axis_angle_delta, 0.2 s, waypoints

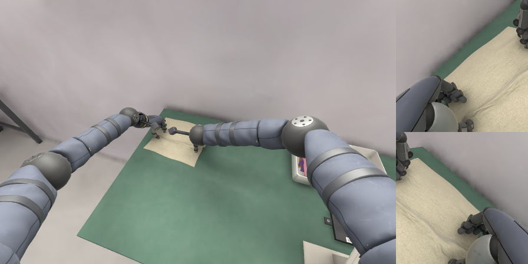R 628 3 17, 3 7 -100, 98 -18 1, 50, tips 14 17 126, 20 77 127, 4 87 126, -12 93 121, -28 94 107. L 693 185 16, -1 -7 -100, -89 46 -2, 37, tips 16 -28 125, 20 -75 127, 4 -86 125, -13 -93 122, -28 -94 107. Base. Head 0 48. Camera 121 0 662, 67 0 -74, 0 -100 0

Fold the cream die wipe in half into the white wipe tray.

right position: 0.5 -0.2 -0.6; rotation: -0.75 -0.32 -0.58 0.3; gripper: 6.7; thumb: 0.1 -1.7 -0.2; index: 0.1 1.4 -0.2; middle: 0.0 0.3 0.0; ring: 0.0 -0.2 0.0; little: 0.1 -0.2 0.1
left position: 0.4 -0.1 -0.5; rotation: -0.98 0.10 -0.16 0.3; gripper: 7.1; thumb: -0.1 3.1 -0.1; index: 0.1 -1.6 -0.2; middle: 0.0 -0.5 0.0; ring: 0.0 0.0 0.0; little: 0.0 0.0 0.1
base: 0.0 0.0 0.0
